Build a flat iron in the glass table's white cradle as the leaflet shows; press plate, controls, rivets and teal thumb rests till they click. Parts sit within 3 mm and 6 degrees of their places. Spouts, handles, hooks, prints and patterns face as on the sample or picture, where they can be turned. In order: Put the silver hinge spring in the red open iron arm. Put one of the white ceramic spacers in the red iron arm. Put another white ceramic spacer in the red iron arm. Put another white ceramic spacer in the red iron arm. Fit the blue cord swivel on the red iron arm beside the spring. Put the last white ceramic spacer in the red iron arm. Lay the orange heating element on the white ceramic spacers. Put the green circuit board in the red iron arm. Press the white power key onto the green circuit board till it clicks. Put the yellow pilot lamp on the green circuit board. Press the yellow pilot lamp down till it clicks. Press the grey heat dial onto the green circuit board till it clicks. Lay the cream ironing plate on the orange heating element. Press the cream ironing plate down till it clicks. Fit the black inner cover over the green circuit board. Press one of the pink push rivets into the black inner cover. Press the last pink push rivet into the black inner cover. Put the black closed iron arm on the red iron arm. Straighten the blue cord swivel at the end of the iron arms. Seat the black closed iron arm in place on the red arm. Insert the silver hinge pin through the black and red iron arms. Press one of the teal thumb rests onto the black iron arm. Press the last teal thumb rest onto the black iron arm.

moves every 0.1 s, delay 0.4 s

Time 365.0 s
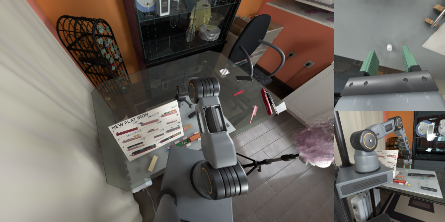C557 R528691385500600500447500415057e537578328 E512558

hold
hold
R500500499500501500473
hold
R500500500500500500500
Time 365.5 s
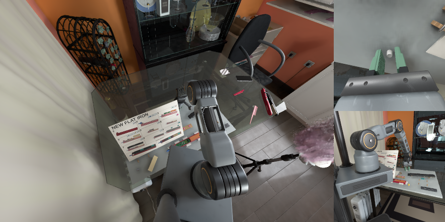C557 R528696385500600500447500415027e536582330 E512558

hold
hold
hold
hold
hold
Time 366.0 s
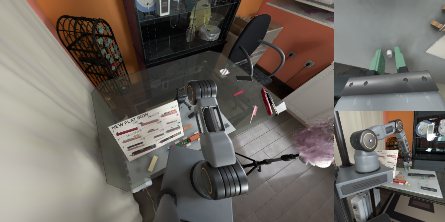C557 R528696385500600500447500415021e536582330 E512558

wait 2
R500494500
R501487499
R508477494
R517470488500501500500
R528465480500503500500
R535464472499504500500
